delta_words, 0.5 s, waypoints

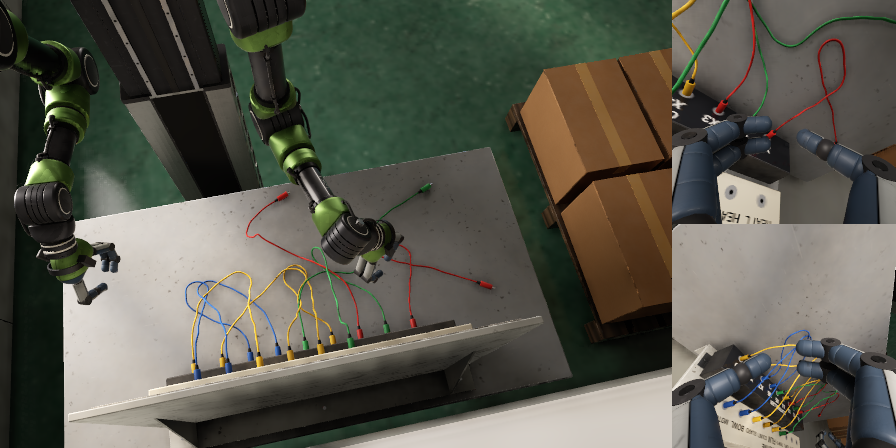R -486 1090 316, 25 97 -5, 15 1 99, 24, tips 0 -21 129, 12 20 131, -12 20 130. L 108 1146 364, 17 97 -16, 69 0 73, 24, tips 0 21 130, 12 -20 131, -12 -20 130. Base. Camera 2153, 0 93 38, 100 0 0

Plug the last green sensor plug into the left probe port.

R right 0 tipaway 0 close 1t500499500i500500500m500500500 L right 61 down 36 away 122 tipnear 1 ccw 37t500500500i500500500 B500500500
